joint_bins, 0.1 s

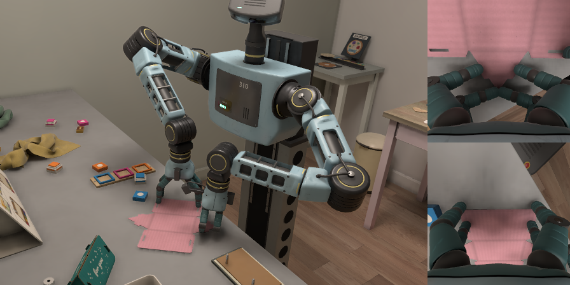R joints 117 -1 -126 103 -65 52 133, 358 34 14, -2 -1 -100, -68 73 0, 101, tips 19 -59 131, 19 59 131, -19 59 131, -19 -59 131. L joints 44 59 -60 130 -117 89 -73, 368 181 -5, 8 -7 -99, -73 -68 -1, 41, tips 19 28 113, 19 -29 113, -19 -6 107, -19 6 107. Torso joints 617. Base. Camera 1001 858 685, -62 -66 -42, -75 66 5

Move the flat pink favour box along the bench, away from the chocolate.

128 128 128 128 128 128 128 233 128 128 128 128 128 128 128 128 128 128 128 128 131 123 127 124 131 136 129 119 128 131 130 128 125 131 128 126 128 128 130 128 128 128 128 128
